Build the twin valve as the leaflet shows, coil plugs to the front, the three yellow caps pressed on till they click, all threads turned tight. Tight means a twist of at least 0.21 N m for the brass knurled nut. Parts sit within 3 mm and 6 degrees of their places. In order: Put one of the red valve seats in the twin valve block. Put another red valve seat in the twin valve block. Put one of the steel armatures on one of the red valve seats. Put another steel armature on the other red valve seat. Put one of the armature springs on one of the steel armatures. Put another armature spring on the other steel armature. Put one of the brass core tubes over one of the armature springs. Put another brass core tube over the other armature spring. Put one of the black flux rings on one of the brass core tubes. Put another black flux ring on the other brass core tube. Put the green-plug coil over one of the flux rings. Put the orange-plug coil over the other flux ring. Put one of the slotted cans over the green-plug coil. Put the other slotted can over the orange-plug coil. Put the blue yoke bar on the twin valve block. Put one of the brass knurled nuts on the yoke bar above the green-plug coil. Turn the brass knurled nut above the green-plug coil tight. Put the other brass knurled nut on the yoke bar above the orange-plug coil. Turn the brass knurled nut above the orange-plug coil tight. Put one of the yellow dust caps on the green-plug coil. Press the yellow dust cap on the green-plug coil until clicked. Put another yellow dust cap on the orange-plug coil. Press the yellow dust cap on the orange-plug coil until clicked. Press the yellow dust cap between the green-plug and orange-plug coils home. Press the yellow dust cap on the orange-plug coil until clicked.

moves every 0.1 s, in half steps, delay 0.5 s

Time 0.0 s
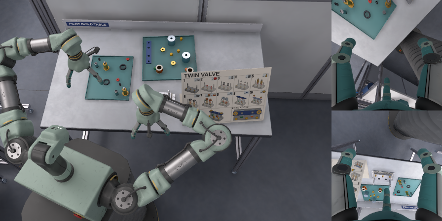C563 R477788377500600500409500541142t500418647i571541647m429541647e538743345 L404783436500600500591500459142t500582647i571459647m429459647e335733423

R499498498 L499498498
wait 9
B503498496
B510492486
B520484471
L511498500 B530475457
B538468444
B544462435
R507500495 B548459429
B549458428
B547459429
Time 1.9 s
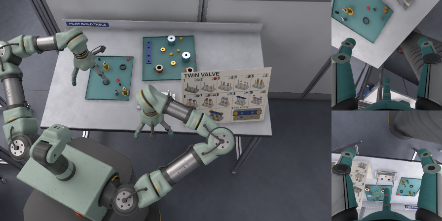C563 R487787376501600500412501547142t500418647i571541647m429541647e548743339 L418783439501600500588499453142t500582647i571459647m429459647e351733432

B543462434
B539467442
B532473453
B523481467
B512490482
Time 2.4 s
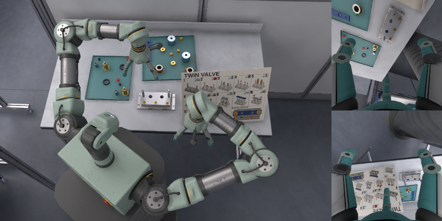C563 R531788367499600500425500566142t500418647i571541647m429541647e578743318 L479783445500600499575500434142t500582647i571459647m429459647e408733453

hold
hold
hold
hold
hold
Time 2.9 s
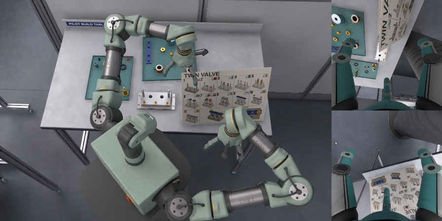C563 R556788355499600500436499577142t500418647i571541647m429541647e595743300 L516783440499600500565501424142t500582647i571459647m429459647e446733459

hold
hold
hold
hold
hold
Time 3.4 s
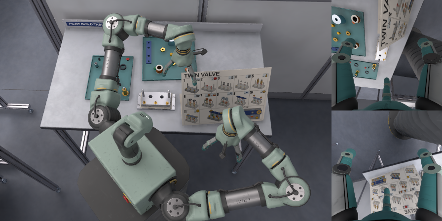C563 R553788356500600500436500576142t500418647i571541647m429541647e594743300 L513783441500600500565499424142t500582647i571459647m429459647e446733459

hold
hold
hold
L499496498t500499500i499501500m501500500
L489490500t500491500i492505500m508505500
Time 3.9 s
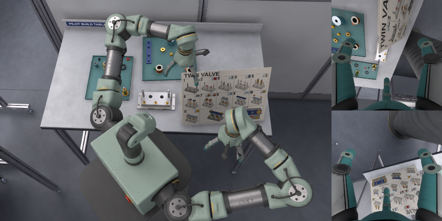C563 R554788356500600500436500577142t500418647i571541647m429541647e595743300 L514783441500600500565500424142t500582647i571459647m429459647e446733459

L478488504500498500500t500488500i490506500m510506500
L455500516500496500500t500489500i490505500m510506500
L431522526500492500500t500492500i490505500m509505500
L405544538500488500500t500494500i490505500m510506500
L387560545500484500500t500495500i491506500m510506500
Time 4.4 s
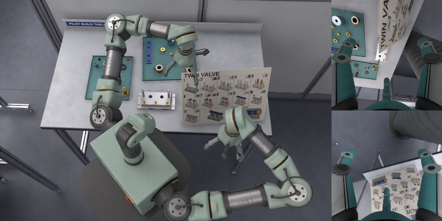C563 R554788356500600500436500577142t500418647i571541647m429541647e595743300 L514783441500600500565500424142t500579647i568461647m432460647e446733459

L378568549500480500500t500495500i491506500m509505500
L374572551500478500500t500493500i490506500m510506500
L374572551500476500500t500492500i490506500m510506500
L374572551500476500500t500491499i490506498m510506498
L373572549501474502500t500492500i490506494m510506494
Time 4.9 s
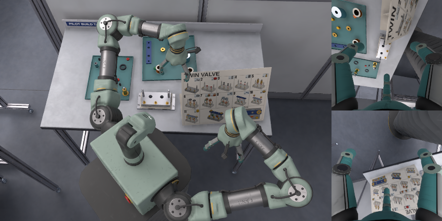C563 R554788356500600500436500577142t500418647i571541647m429541647e595743300 L502787446500600500568500427107t500564647i552470647m448470647e433737461

L373572549501474502500t500492500i490506490m510506490
L373572549501472502500t500492500i489506488m511506488
L374572551501472502500t500488494i490505491m510505491
L374574551501472502500t500488490i491505495m509505495
L374574551503472501500t500489488i492505498m508505498
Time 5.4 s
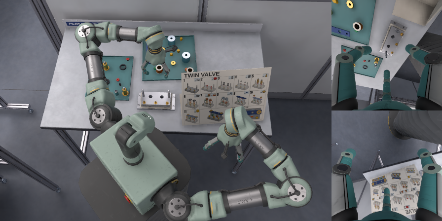C563 R554788356500600500436500577142t500418647i571541647m429541647e595743300 L478801456501600499579499438076t500553646i537479645m463479645e408749459

L376574550502474499500t500488491i495503500m505503500
L375574548502476499500t500491495i497502500m503502500
L379580547500478500500t500493498
L384586544501480502500t500495500e442534446
L399594538501482502500t500495500e460530460
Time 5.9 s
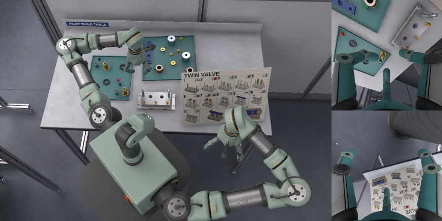C563 R554788356500600500436500577142t500418647i571541647m429541647e595743300 L455815466500600499588500453042t500536637i522487632m478487632e386761450

L416596532501484502500t500501500i497502499m503502499
L440594522t500499497i492504496m508504496
L460586514t500498500i500500501m500500501
L481568506502496499500i502498501m498499501
L492550501i504498502m496498502
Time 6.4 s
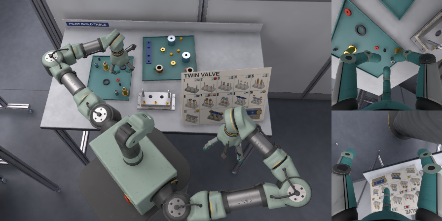C563 R554788356500600500436500577142t500418647i571541647m429541647e595743300 L434829475500600499594500465030t500525633i519489632m481489632e374767441

L497530497
hold
L499504496
hold
hold
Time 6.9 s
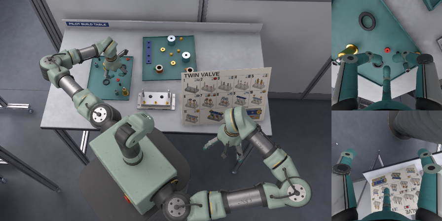C563 R554788356500600500436500577142t500418647i571541647m429541647e595743300 L425846479500600499596500471026t500522632i517490632m483490632e371770437

hold
hold
L501494497
L500492496
hold
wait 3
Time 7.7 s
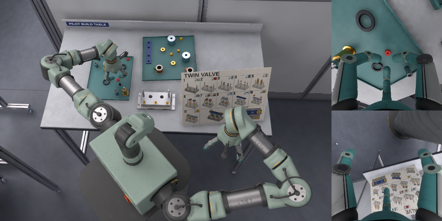C563 R554788356500600500436500577142t500418647i571541647m429541647e595743300 L424849479500600500596500472027t500522633i519489632m482489632e371770437

L500510496
L501524493
L501540493
L501546493e520486522
L500544494e519484520
L500534496
L500522496
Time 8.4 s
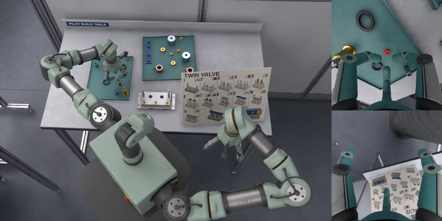C563 R554788356500600500436500577142t500418647i571541647m429541647e595743300 L425849479500600500596500472027t500522633i519489632m482489632e371770437

hold
hold
hold
hold
L499496498t500495500i496502500m504502500
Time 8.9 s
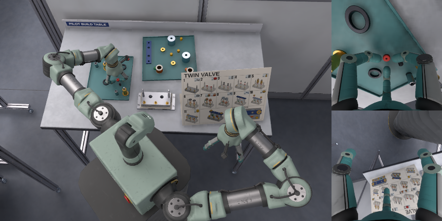C563 R554788356500600500436500577142t500418647i571541647m429541647e595743300 L425857478500600500596500472027t500522633i519489632m482489632e373768440

Lt500494500
Li496502500m504502500
Lt500496500i496502500m504503500
Lt500496500i496503500m504503500
Lt500496500i496503500m504503500
Lt500501500i500500499m505502500
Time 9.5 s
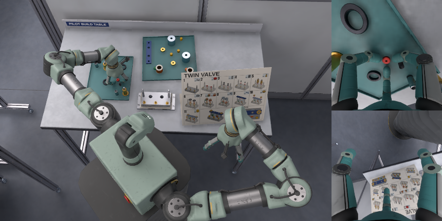C563 R554788356500600500436500577142t500418647i571541647m429541647e595743300 L425858478500600500596500472025t500521633i518490633m482490633e374768440

Lt500500499i499501499m501500499
Lt500497498i496503497m503501498
Lt500495498i494504497m504502497
L501496497t500496498
L501484497t500496497i494504496m504502497
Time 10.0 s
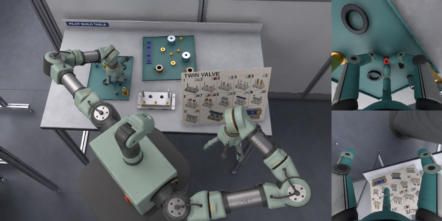C563 R554788356500600500436500577142t500418647i571541647m429541647e595743300 L425858478500600500596500472012t500514633i513492634m488494633e374768440

L502468495t500495497i493504496m505503496
L511440489500502500500
L524414480500504500500t500496498i494503497
L549398465501508502500t500496497
L570394450501510502500
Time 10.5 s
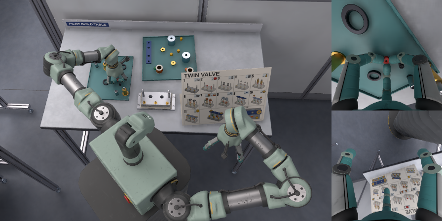C563 R554788356500600500436500577142t500418647i571541647m429541647e595743300 L425858478500600500596500472012t500514633i513493633m489494633e374768440

L591400437501514502500t500495497i494504496
L605410428500516500500i493504495m506504495
L611420423500518500500i492505495m507504495
L616428419500518500500i493504495m506504495
L620436417500518500500t500494496i492505495m507504495
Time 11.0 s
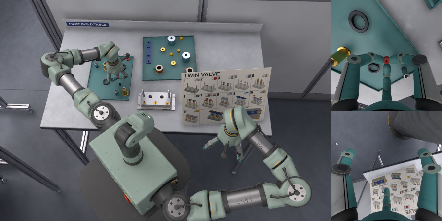C563 R554788356500600500436500577142t500418647i571541647m429541647e595743300 L429846475500600500595500470012t500514633i513493633m489494633e372767439

L621446415500516500500t500496497i494503496m505503496
L621472415500514500500e618472569
L614504420500512500500e623478565
L587548437e604494551
L555582459497506499500e576514534
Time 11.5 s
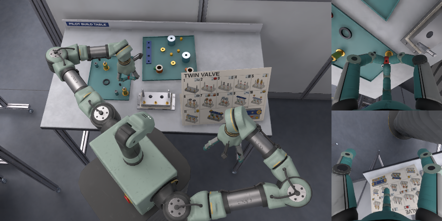C563 R554788356500600500436500577142t500418647i571541647m429541647e595743300 L449831462500600501592501460012t500514633i513493633m489494633e382764447

L525598477
L509592490t500495497i493504496m506504496
L500574496i493505495m507504495
L499554496i493504496m506504496
L499532496t500496497i495503496m505503496
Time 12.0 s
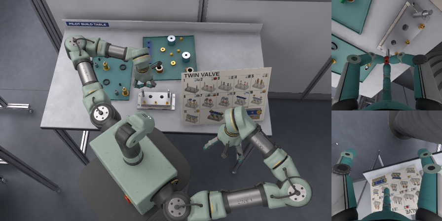C563 R554788356500600500436500577142t500418647i571541647m429541647e595743300 L470829449499600501588501452012t500514633i513493633m489494633e402761458

L500516496
hold
hold
L499498498
hold
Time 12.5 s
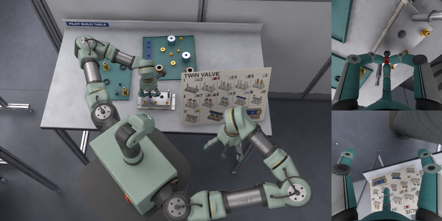C563 R554788356500600500436500577142t500418647i571541647m429541647e595743300 L471845447500600500587500451012t500514633i513493633m489494633e406766460

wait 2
L500504496501500502500
L502510495499500503500
L502512495
L501510497
L499508498
L499506498
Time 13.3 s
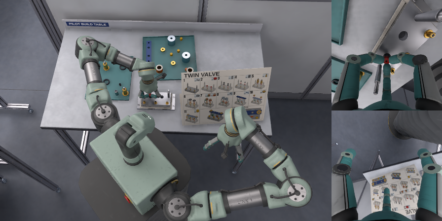C563 R554788356500600500436500577142t500418647i571541647m429541647e595743300 L472847447500600500587500451012t500514633i513493633m489494632e406766460

hold
hold
hold
L500498496
hold
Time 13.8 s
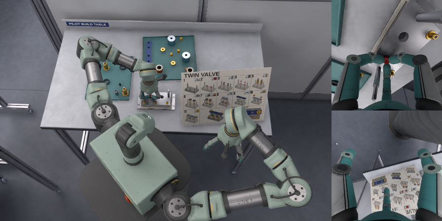C563 R554788356500600500436500577142t500418647i571541647m429541647e595743300 L472849447499600499587501451012t500514633i513493633m489494632e407767460

hold
Lt500497498i496503498m503503497
Lt500499499i499501499m501501499
Lt500501500i501500500m499500500
Lt500502500i502499500m498499500
Lt500504500i503498500m497498500
Lt500504500i503498500m495497500
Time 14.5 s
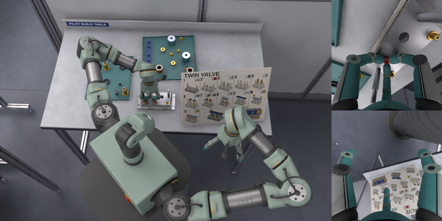C563 R554788356500600500436500577142t500418647i571541647m429541647e595743300 L472850447499600499587501451012t500514633i513493633m489494632e407768460

hold
Lm498498500
hold
hold
L499494498
